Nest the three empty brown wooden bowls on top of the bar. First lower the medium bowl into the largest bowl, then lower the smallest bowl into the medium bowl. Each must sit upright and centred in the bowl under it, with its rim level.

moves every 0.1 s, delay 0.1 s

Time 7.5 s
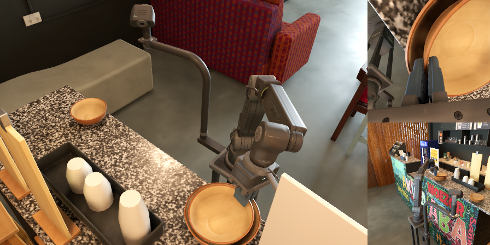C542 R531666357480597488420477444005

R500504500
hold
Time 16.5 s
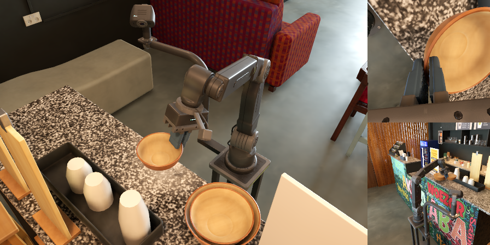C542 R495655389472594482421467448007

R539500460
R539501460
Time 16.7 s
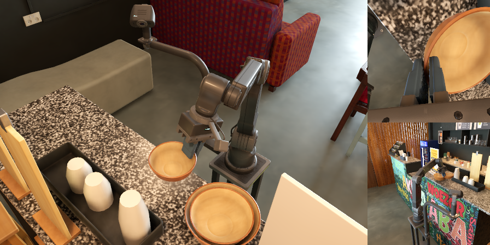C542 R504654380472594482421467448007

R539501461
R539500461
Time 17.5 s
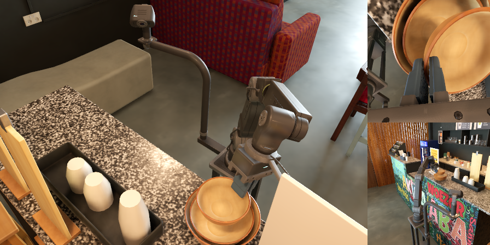C542 R528655356473594482421467448007

hold
R499507499502500497500
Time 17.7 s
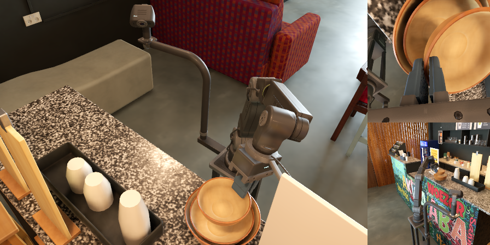C542 R528655356473595482421467448007

R498515498503500495500
R498521498504500494500
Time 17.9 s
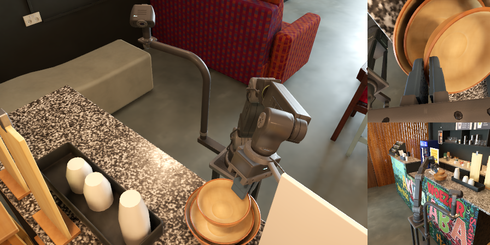C542 R528659355477596485420473447007

R498522499504500494500
R499519499503500496500
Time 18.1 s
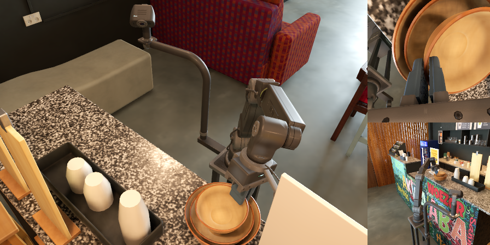C542 R528663355481597487419477446007

R500515500
R500511500
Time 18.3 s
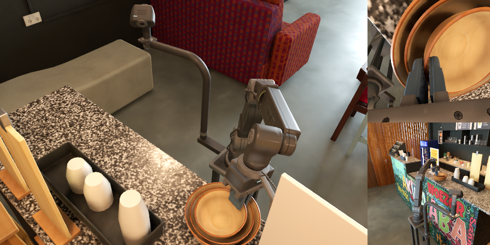C542 R528666355482598488419479446007

R500508500
R500504500
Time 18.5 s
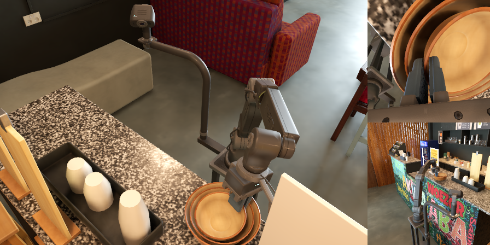C542 R528668355482598488419479446007

hold
hold
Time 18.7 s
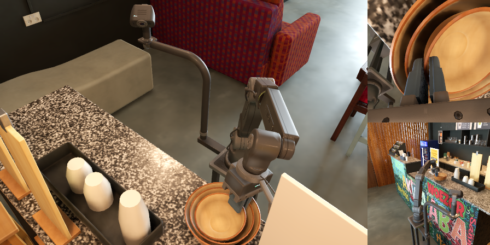C542 R528668355482598488419478446007

R500501500500501499510
R500501500500501499506
hold
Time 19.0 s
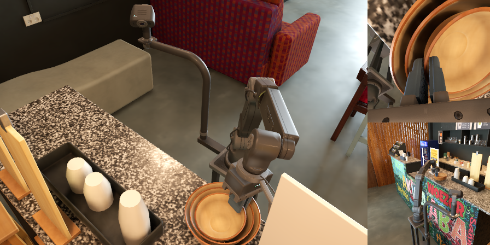C542 R528668355482598487418478447007

hold
hold
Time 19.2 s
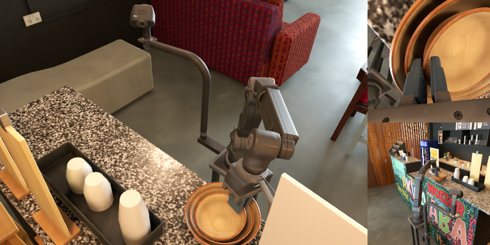C542 R528669355482598488418478447013

hold
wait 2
R501493501
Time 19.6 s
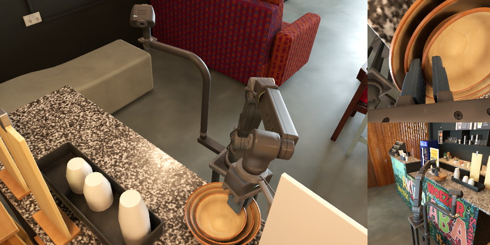C542 R528669355483598488418479447013

R502486502
R504480503
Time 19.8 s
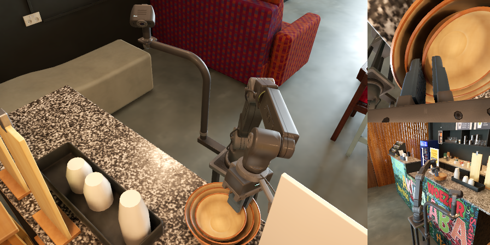C542 R528666355483598488418479447013

R505477506500499500540
R507474517500499500540
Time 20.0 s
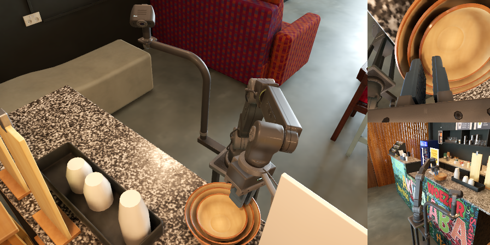C542 R529660357483598488418479446013

R508473529500500500540
R508475535500501500540
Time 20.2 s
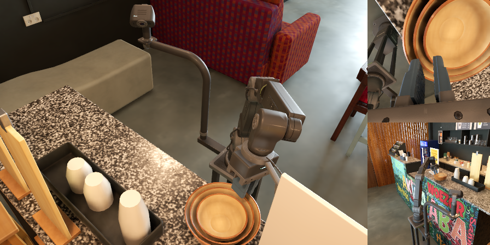C542 R531654364483598488418479446029

R508480534501500500540
R506485526501500500540
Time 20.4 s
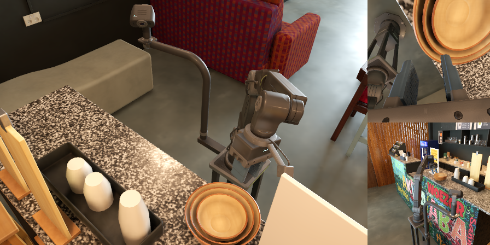C542 R532651370483598488418479446042

R504490518500500500540
R502496509500500500540
